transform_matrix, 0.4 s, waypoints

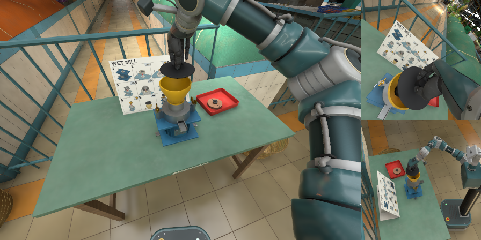R 596 -20 362, 0 0 -100, 97 24 0, 18, tips 15 30 124, 21 61 125, 4 64 126, -12 56 122, -28 58 110. Base. Head -3 47. Camera 134 -8 572, 67 -4 -74, -6 -100 0
matrix: -0.243 0.970 -0.004 0.596 0.970 0.243 0.002 -0.020 0.003 -0.004 -1.000 0.362; gripper: 0.018; thumb: 0.015 0.030 0.124; index: 0.021 0.061 0.125; middle: 0.004 0.064 0.126; ring: -0.012 0.056 0.122; little: -0.028 0.058 0.110
base: 0.000 0.000 0.000
head: -0.060 0.828

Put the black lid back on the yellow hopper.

matrix: -0.242 0.970 -0.003 0.596 0.970 0.242 0.001 -0.022 0.002 -0.003 -1.000 0.332; gripper: 0.003; thumb: 0.016 0.044 0.120; index: 0.021 0.054 0.123; middle: 0.005 0.057 0.123; ring: -0.012 0.057 0.122; little: -0.028 0.059 0.110
head: -0.062 0.827
